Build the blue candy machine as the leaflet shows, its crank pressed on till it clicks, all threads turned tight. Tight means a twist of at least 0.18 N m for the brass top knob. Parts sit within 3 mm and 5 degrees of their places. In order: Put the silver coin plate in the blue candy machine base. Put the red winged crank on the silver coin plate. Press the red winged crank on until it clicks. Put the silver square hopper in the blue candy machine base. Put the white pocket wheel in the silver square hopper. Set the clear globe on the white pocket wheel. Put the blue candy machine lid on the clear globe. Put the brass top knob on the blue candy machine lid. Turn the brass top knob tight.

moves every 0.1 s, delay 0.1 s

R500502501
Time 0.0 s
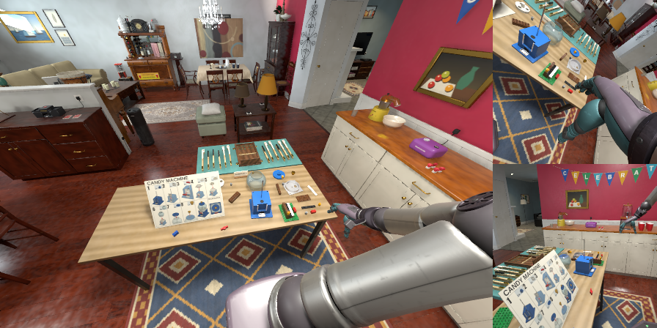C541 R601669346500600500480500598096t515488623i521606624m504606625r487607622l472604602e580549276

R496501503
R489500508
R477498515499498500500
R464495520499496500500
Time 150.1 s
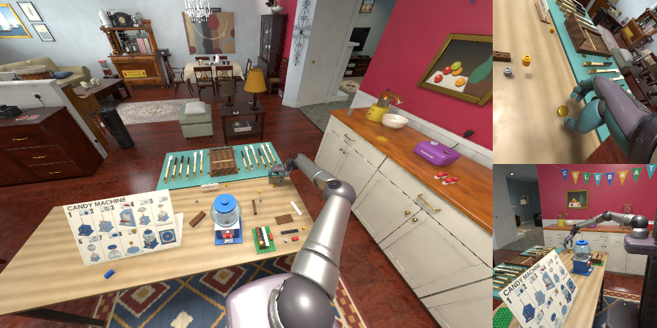C541 R547697435500600500417500556043t515518624i524576625m506576625r490540566l479539560e580616340

hold
hold
R499500499
R499499498
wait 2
R499500499
hold
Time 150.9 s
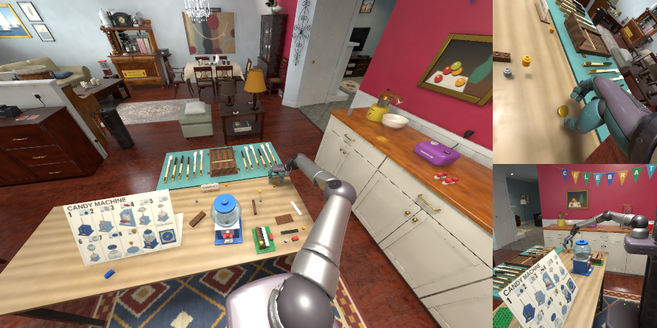C541 R547696435500600500417500556043t515518624i524576625m506576625r490540566l479539560e580615340

hold
R499507499
R500514499
R500523499
R500526499
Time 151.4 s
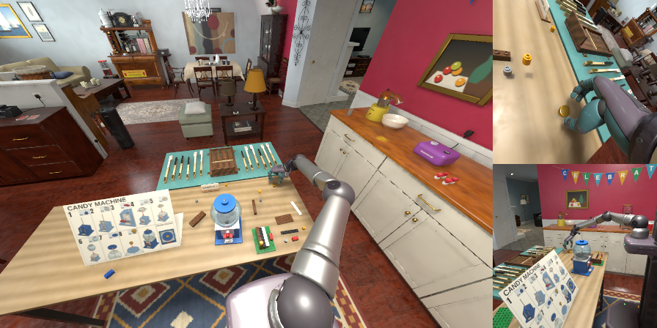C541 R546699435500600500417500556043t515518624i524576625m506576625r490540566l479539560e579616341

R500525499
R500520499
R500513499
hold
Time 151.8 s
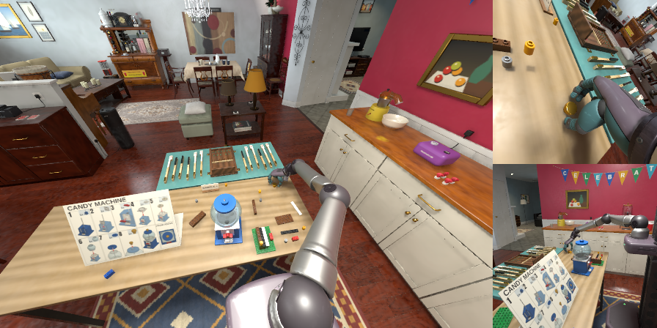C541 R547707435500600500417500556043t515518624i524576625m506576625r490540566l479539560e578622342

hold
Rt500506500i500495500m500495500
hold
Ri500495500m500495500
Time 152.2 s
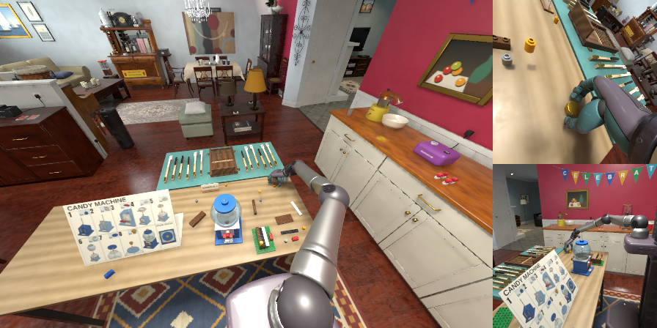C541 R547708435500600500417500556038t515520624i524573625m506573626r490540566l479539560e578623342

Rt500505500i500495500m500495500
Rt500504500i500495500m500495500
Rt500504500i500495500m500495500
Rt500505500i500495500m500495500
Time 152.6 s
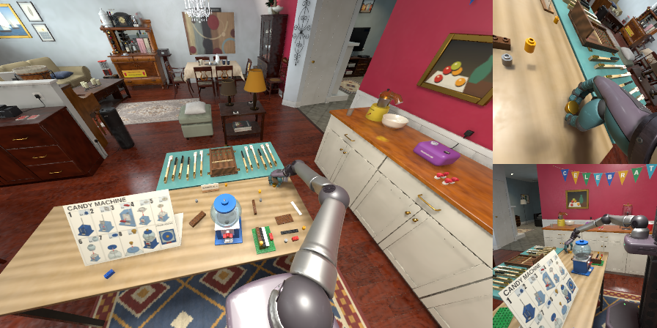C541 R547708435500600500417500556026t515526625i524567625m506567626r490540566l479539560e578623342

Rt500500499i500495500m500499500
Rt501508498i499497499m500497498l500500499
Rt502517495i499494498m500493497r500500497l500500497
Rl501500497
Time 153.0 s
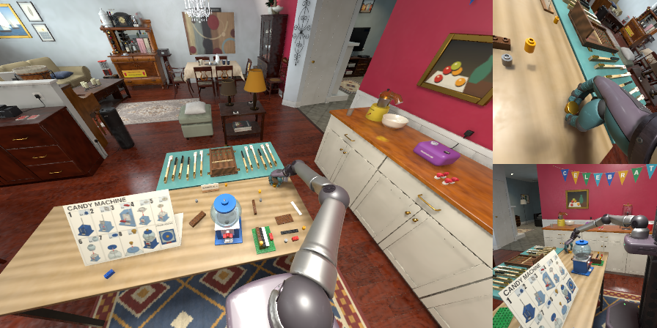C541 R547708435500600500417500556024t515526624i524565626m506565625r490540566l479539560e578623342

Rr500500497
Ri499493498m500492497r500500497l501501497
hold
Rr500500497
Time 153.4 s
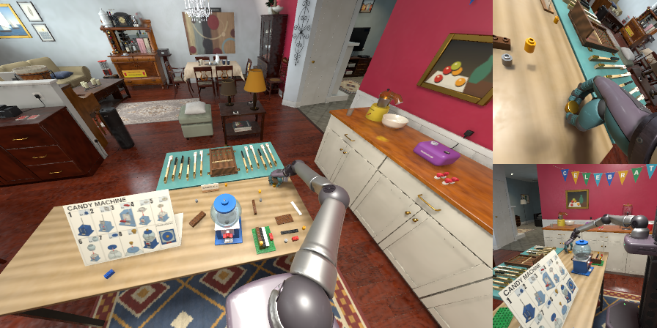C541 R547708435500600500417500556022t515528624i524565625m506565625r490540562l479539556e578623342

Rr500500497l500500498
hold
R500495499t501515496r500501497l500500498
R500487499
R498475498500499500500
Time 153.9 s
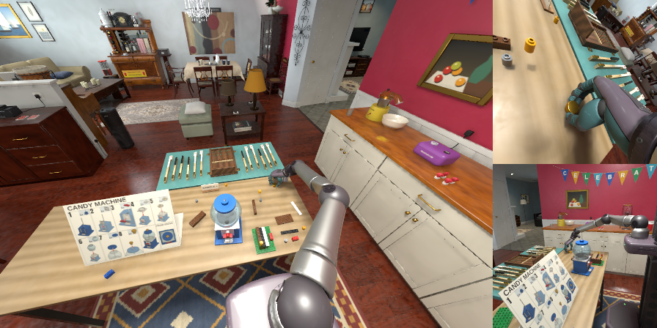C541 R547707435500600500417500556022t515528624i524565625m507565625r491540558l479540553e578623342

R495464495500497500500t501516496i498492498r499501499l500501499
R488455488500493500500t501517496e509469491
R479447478500487500500t501517495r499502499e511462487
R471444469500483500500i499491497m499491497l500501499
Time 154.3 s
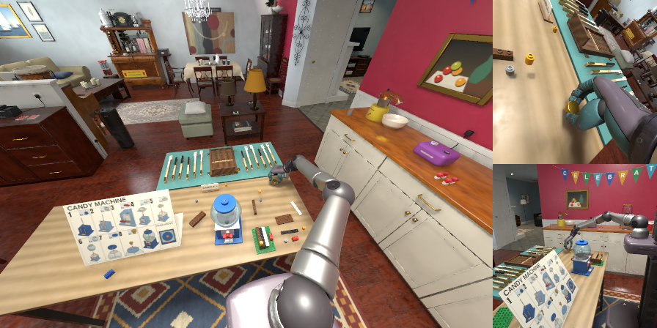C541 R545697434500600500416500554022t515528624i524565625m506565625r490541557l479541552e580615340

R465443463500480500500
R461446459500478500500t502519494i499490497m500490496
R459448456500477500500t502521493m500490496r500501500
R458449455499477500500
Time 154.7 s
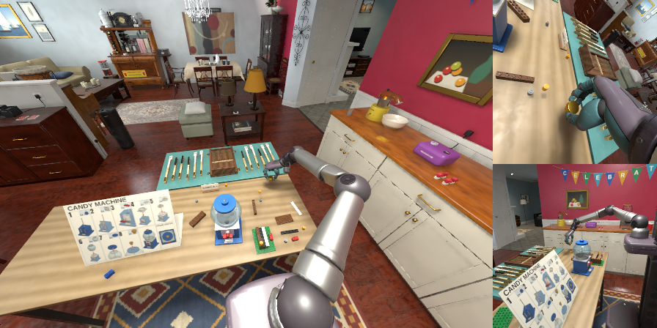C541 R535678423500600500406500534022t515528624i524565625m506565625r490542556l478542551e583601335

R457451454499477501500i498490497
R456452453499477501500
R455454452500477501500
R454456451500478500500
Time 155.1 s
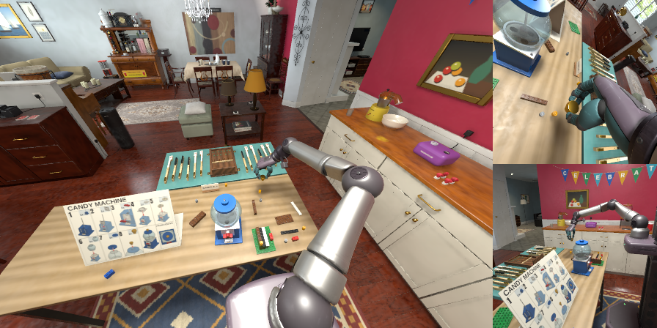C541 R520661408500600500400500508022t515528624i524565625m506565625r490543556l478542551e583589331

R454458450500478500500e490475492
R453459450499477500500
R453461449499477500500
R452463448499477500500
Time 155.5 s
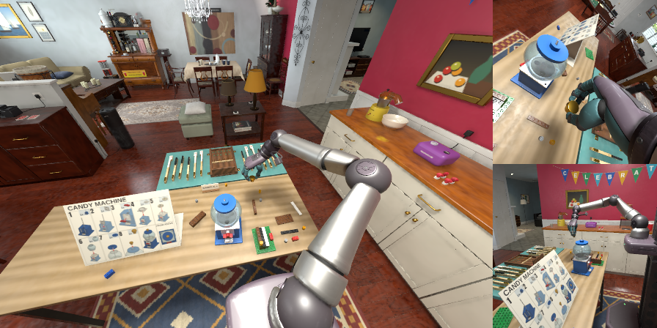C541 R505646392500600500402500482022t515528624i524565625m506565625r490543556l478542551e580580328

R452467447500477500500
R452472447500477501500
R454479449500477501500
R460491455499479500500
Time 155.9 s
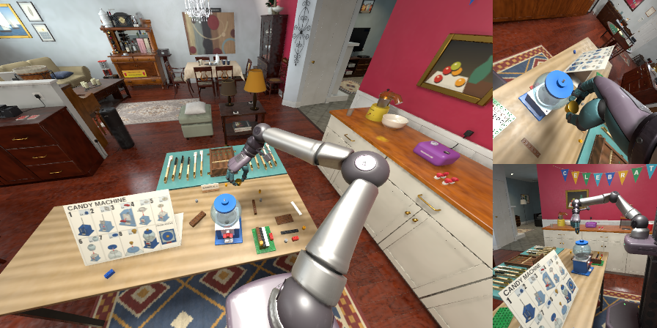C541 R489634374500600500410500456022t515528624i524565625m506565625r490543556l478542551e574573327

R469503465499482500500
R480514476499486500500
R490519487500491501500e495511512
R496518493e499510508
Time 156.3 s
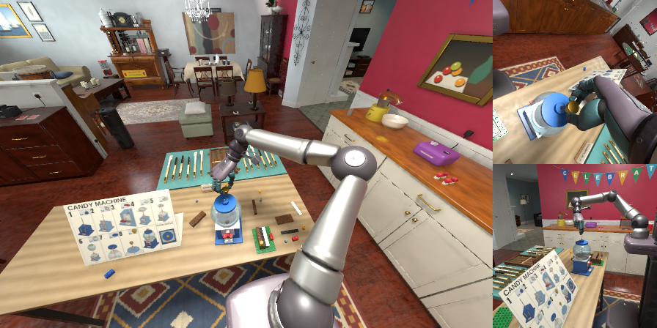C541 R478634362500600500422500437022t515528624i524565625m506565625r490543556l478542551e568572331

hold
hold
R500501499500500500500
hold
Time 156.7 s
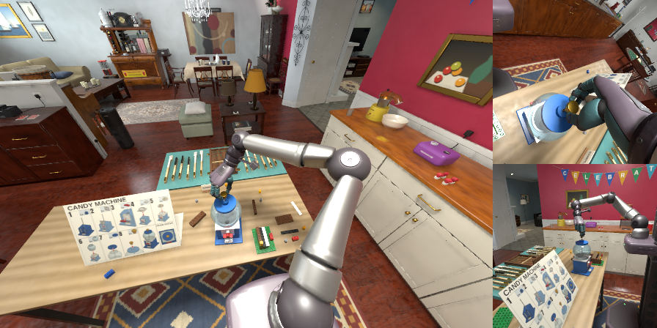C541 R476638360500600500425500434022t515528624i524565625m506565625r490543556l478542551e568575333

hold
hold
R501501499
hold
R502502499
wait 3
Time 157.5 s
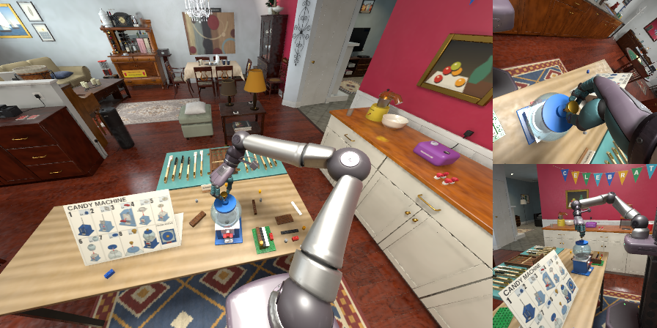C541 R476638360500600500425500434022t515528624i524565625m506565625r490543556l478542551e568575333

R501501499
R501503499
R500505498
R500506498500500501500
R500507498
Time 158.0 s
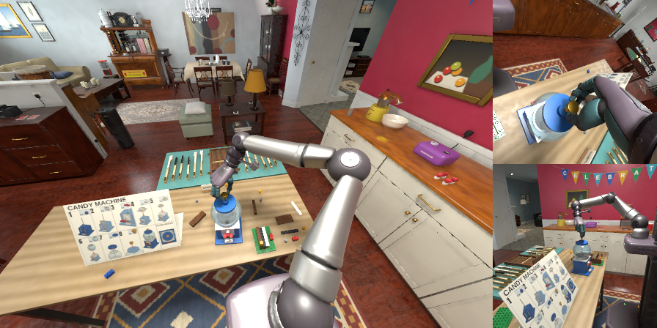C541 R477639360500600500425500434022t515528624i524565625m506565625r490543556l478542551e568576333

R501507498t501520494
R501506498
R501506499
R500505499
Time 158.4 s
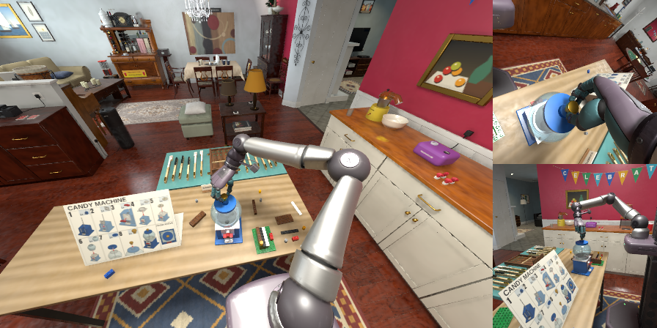C541 R477641360499600500425499434022t515528624i524565625m506565625r490543556l478542551e568577333

R500504499
hold
R501502499
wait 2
R501502499500512500500t502524492i498488496m500488495
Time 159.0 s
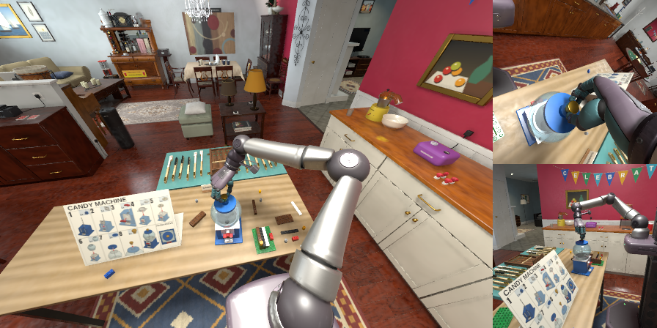C541 R476642360499600500425499434022t515528624i524565625m506565625r490543556l478542551e568577334

R500502499500527500500t503531488i498484494m499485493
R501501499500547499500t503532487m499484493
R500501499500562499500
R500501499500569500500t504532487
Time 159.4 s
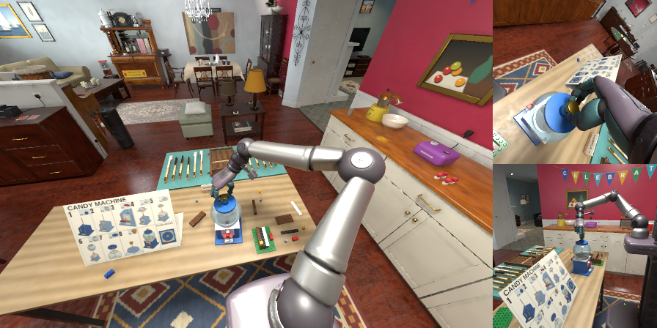C541 R476642360500600500407500463021t514529624i525564625m506565625r490543556l478542551e571572328

R500502499501571500500
R501502500501564500500
R501502500501557500500
R501503500500550500500
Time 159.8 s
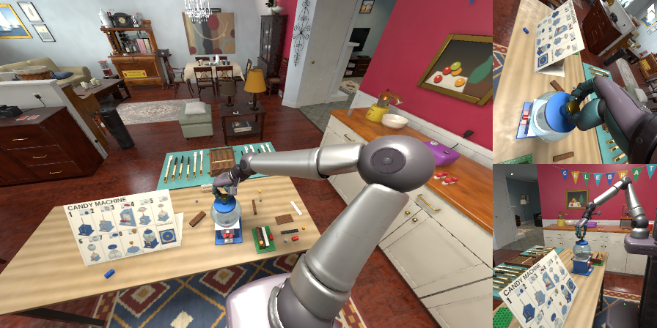C541 R476642360501600500408501540021t514529624i525564625m506565625r490543556l478542551e563549305

R501502500501544500500e430469447
R501502500501538500500
R501502500501533500500e456489467
R501502500500530500500
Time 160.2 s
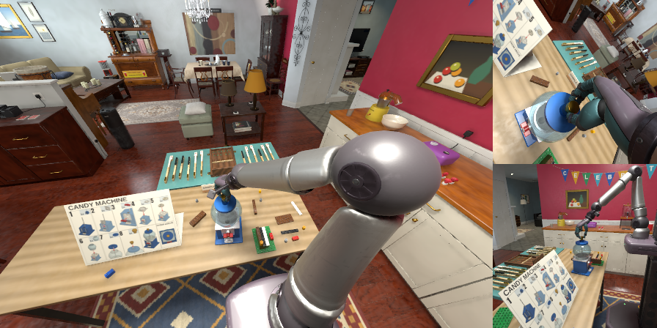C541 R477642360500600500439500579021t514529624i525564625m506565625r490543556l478542551e540537288

R501502500500528500500
R501502500500529500500t506532487
R501502500500534499500
R501502500500540499500
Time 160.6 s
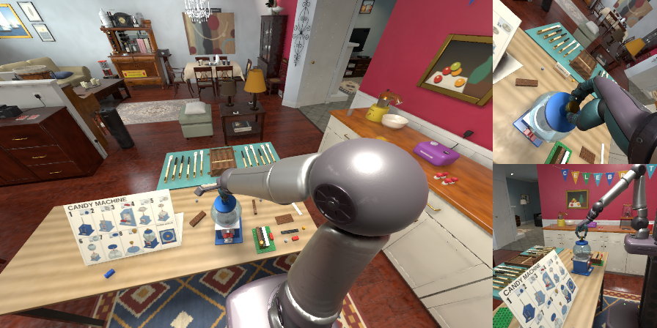C541 R476642360499600500469500595021t514529624i525564625m506565625r490543556l478542551e531535281

R501502500501544499500
R501502500501553499500
R501502501500563499500e474510534
R501502501500571499500
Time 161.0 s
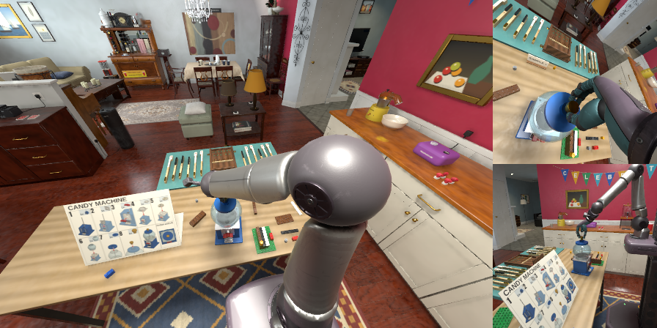C541 R476642360499600500522500597021t515529624i525564625m506564625r490543556l478542551e525536284

R501502500500575499500
R501501500500568499500
R501502499499555499500t505530488i497486495m500486494
R502502499499528499500t502514496i499494498m500494498
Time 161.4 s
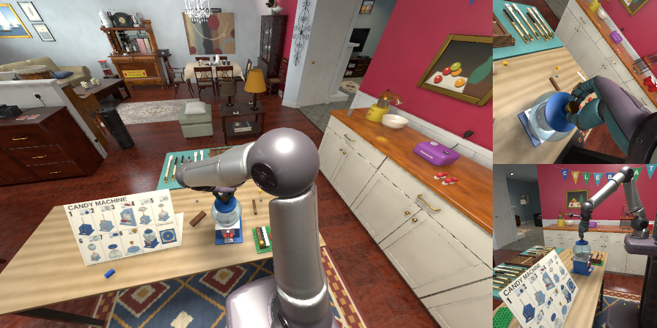C541 R477642360499600501586501550021t514528624i524564625m506564625r490543556l478542551e514541297

R502501499499498499500t500499500i500501500m500501500
R502501499500468499500t500497500i500503500m500502500
R501501499500445500500t500496500i500504500m500504500
R501502499500431500500i500504500m500504500
